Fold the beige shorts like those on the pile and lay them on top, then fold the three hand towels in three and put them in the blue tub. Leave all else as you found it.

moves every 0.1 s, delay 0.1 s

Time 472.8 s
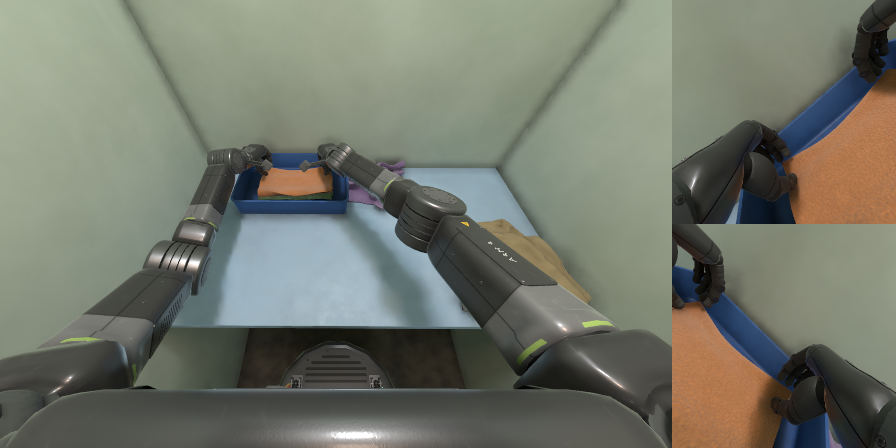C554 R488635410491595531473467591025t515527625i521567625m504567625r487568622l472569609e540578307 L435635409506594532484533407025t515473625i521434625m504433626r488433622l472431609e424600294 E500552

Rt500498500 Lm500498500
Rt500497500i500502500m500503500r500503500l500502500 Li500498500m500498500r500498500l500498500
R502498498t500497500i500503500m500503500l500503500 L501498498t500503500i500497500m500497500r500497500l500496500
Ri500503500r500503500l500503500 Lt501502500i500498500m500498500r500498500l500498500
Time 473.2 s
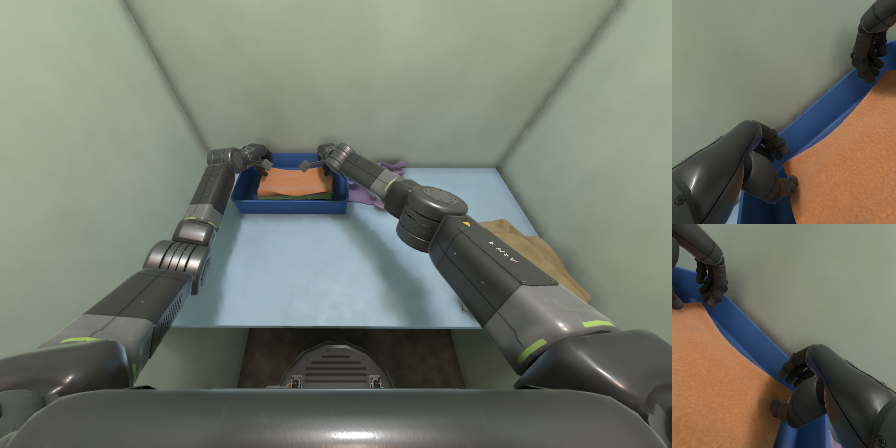C554 R488634409491594531473467591032t515523624i521570625m504570625r487571622l472573609e540579307 L435634409506594532484533407032t514477625i521430625m504430625r488429622l472428609e424600294 E500552

R501497498t500496500i500504500m500503500r500503500l500504500 L501497498t501504500i500496500m500496500r500496500l500496500
R501496497m500503500 L501496498t500502500i500499500m500499500r500499500l500499500
R501493497 L501493497t500503500i500497500m500497500r500498500l500497500
R502489496 L501489497r500499500
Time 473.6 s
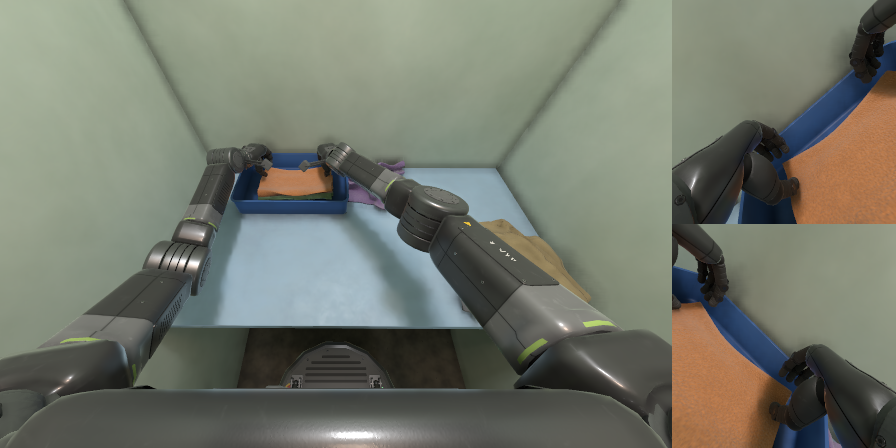C554 R488634409491595531473467591040t514519624i521574625m504574625r487575622l472577609e541579307 L436634409506594532484533407039t515480625i521426625m504426625r488425622l472424609e424600293 E500552

R501479495e515490505 L501480496i500499500
R501471494e519485507 L501472494
R502469492 L501468492
R502472489499500500500 L501471490
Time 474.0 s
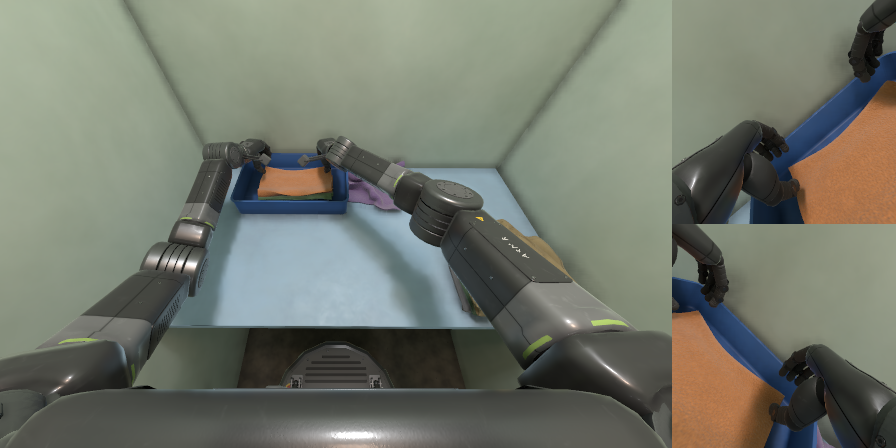C554 R488627408491594532473467591042t514519624i521575625m504575625r487575622l472578609e547576309 L436628408506594532484533407042t515481625i521425625m504424625r487424622l472422609e422601293 E500552

R501475488 L501475489499500501500
R500478489498500500500 L501479488
R500484490 L500483490499500500500
R501489492 L500489492499500500500
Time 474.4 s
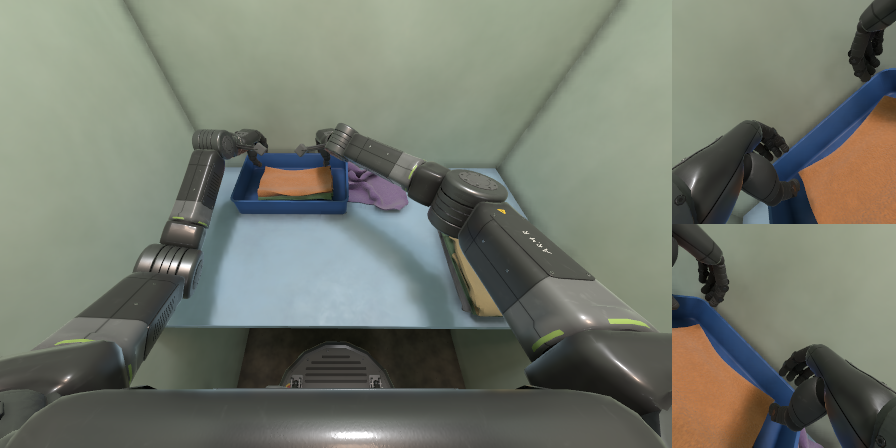C554 R488618404491595531473468591042t514519624i521575625m504575625r487575622l472578609e554572311 L436617404505595532484532407042t515481625i521425625m504424625r487424622l472422609e419601292 E500552

R501493495 L501493495
hold
hold
hold
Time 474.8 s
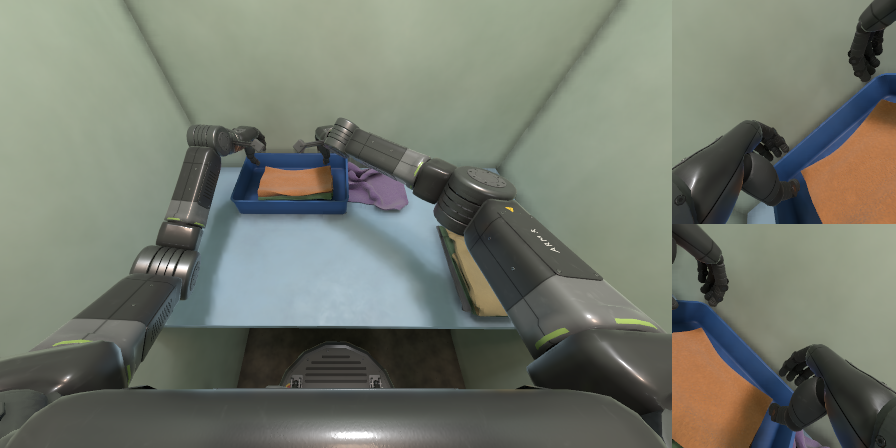C554 R488615403491595530473469591042t514519624i521575625m504575625r487575622l472578609e556571311 L435615402505595531484531406042t515481625i521425625m504424625r487424622l472422609e419601291 E500552

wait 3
R501498499
hold
hold
R510497496499499499500 L510497497499501500500
R520496493498498499500 L521496493498502500500m500501500
R534494489497497499500e536496498 L535494489497503500500
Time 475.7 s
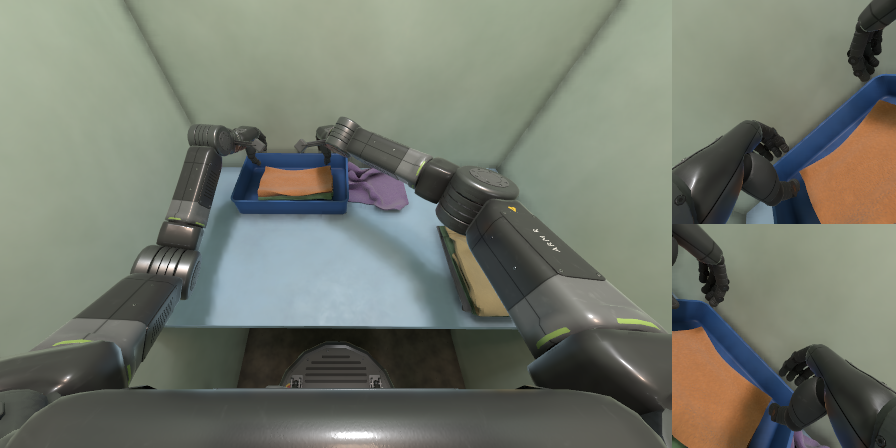C554 R490614402492595529472470591042t514519624i521575625m504575625r487575622l472578609e558571311 L438615402505595530483530406042t515481625i521425625m504424625r487424622l472422609e419601291 E500552

R541494485497496499500e544496495 L544494486496504501500
R545494483496495499500e546494493 L548494485496504501500
R544496482495495499500t501501500e544494490 L549494485496504501500l500501500
R542497482495495498500i500499500m500499500e540494489 L548496486495504501500e513496507
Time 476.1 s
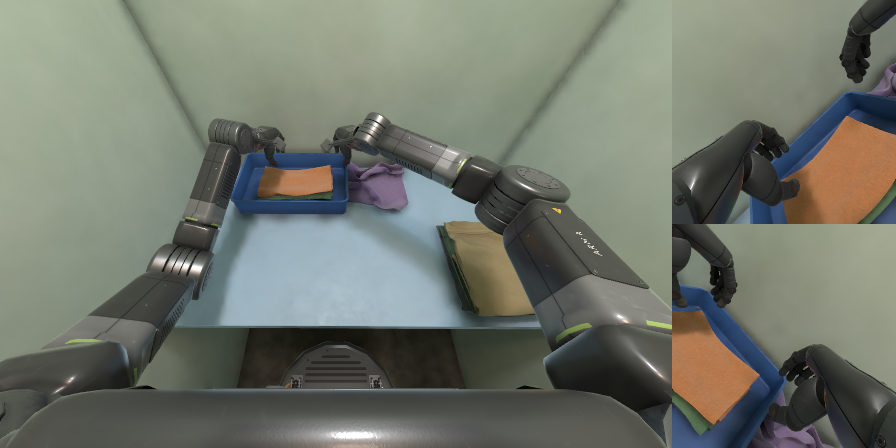C554 R505612397491597524467474591042t514519624i521575625m504575625r487575622l472578609e574569309 L454613397506597525479526406041t515482625i521425625m504425625r487424622l472422609e424602293 E500552

R542497482496494498500e539494487 L548496486495505501500e506490509
R541497483496494498500 L547497486496505501500e504488510
R541498483496493498500l500499500 L547498486496505501500t500499500i500501500r500501500e505487511
R540500481496493498500 L549500485496504501500e513490510
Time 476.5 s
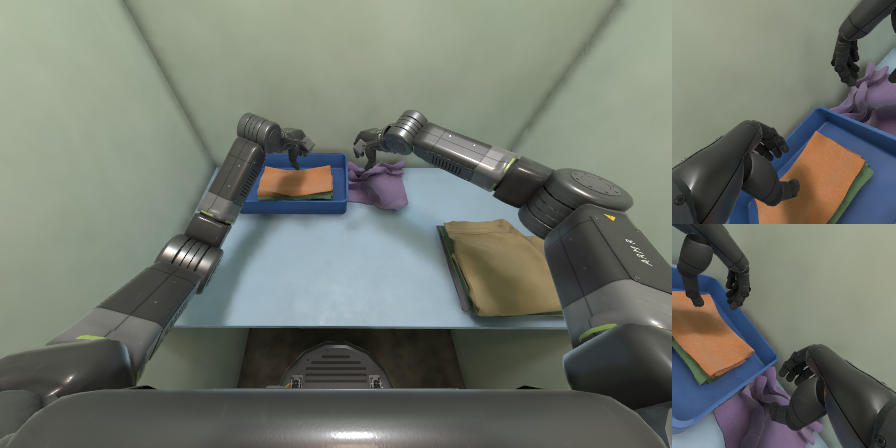C554 R522612390492598518460480589040t515519624i521574625m504575625r487575622l472578609e589567304 L473612391505598519472520406041t515482625i521425625m504425625r487424622l473423609e428600295 E500552

R541501481496493498500 L549500485496504501500e521492509
R542503480496492498500 L550502484496504501500
R542506479495491498500r500499499 L550505484495505501500m500501500l500501500
R541509478495491498500t500505500i500498500m500499500 L550508485495505501500
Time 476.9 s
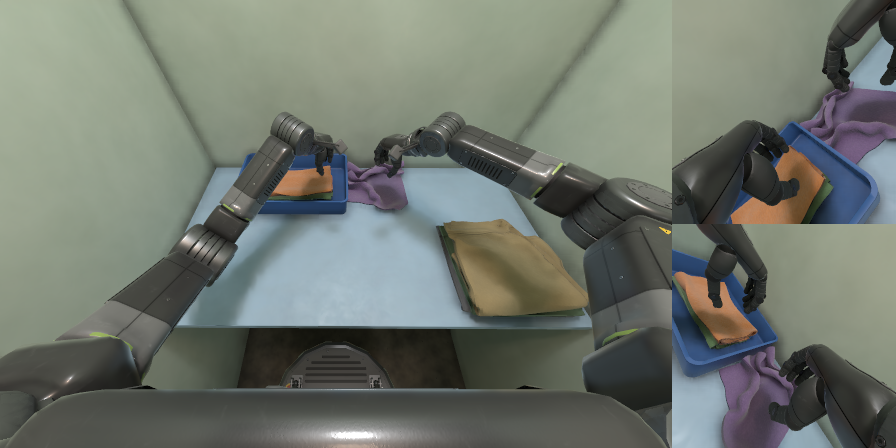C554 R538613382494599513450486585040t515519624i521574625m504575625r487575622l472577609e602565297 L492613386504599513467514407040t515481625i521426625m504425625r488425622l473423609e434597299 E500552

R537511480496491498500t500501500i500499500r500499500l500499500 L548509487496504501500t500499500r500501500
R530515482497491498500t500503500i500498500 L544512488497504501500i500501500e527495503
R522517486497491498500t500499500m500499500r500499500l500499500 L540514490497504501500l500501500e521490505
R514519490497492498500 L533519493498503501500t500495499i500503499m500502499r500501500e513487507
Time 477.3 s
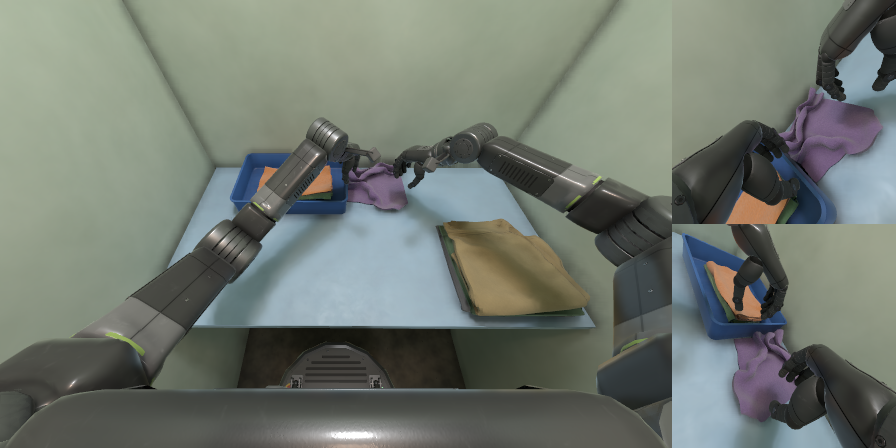C554 R552619375495600507439491579036t515522624i521573625m504574625r487574622l472576609e611566289 L511618381503600507461508408039t515480625i521426625m504426625r488426622l473424609e446595300 E500552

R507520494498494498500m500499500l500499500 L525522497499502501500t500499500i501500500m500501500l500501500e509487507
R503518496499496499500 L516522498499501500500t500495499i500502500m500501500e505490505
R500515497499497499500 L510517498t500501500i500500501e504492505
L505509498
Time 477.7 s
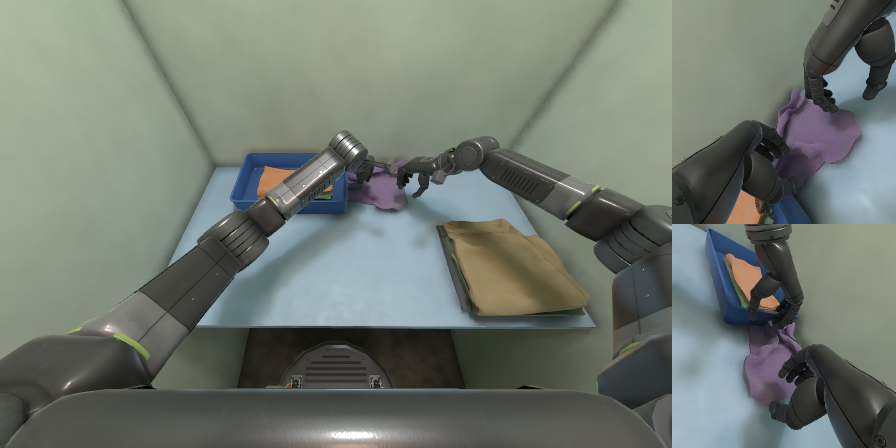C554 R555627373496600504433495574036t515521624i521572625m504573625r487573621l472575609e612569287 L520626380502600505459505409034t515477624i521428625m504427625r488427622l473425609e450591303 E500552

R499502499 L501503499
hold
hold
R499499499
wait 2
R498499499 L498499498
R497499499
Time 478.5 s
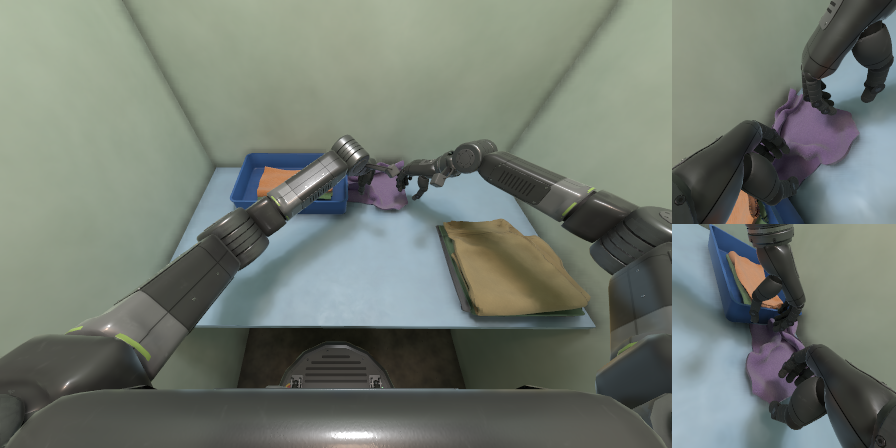C554 R555628373497600503433495574036t515521624i521572625m504573625r487573621l472575609e611570287 L521628380503600505459505409036t515478624i521428626m504427625r488427622l473425609e451590303 E500552

hold
hold
hold
R499502500501500500500 L499502500
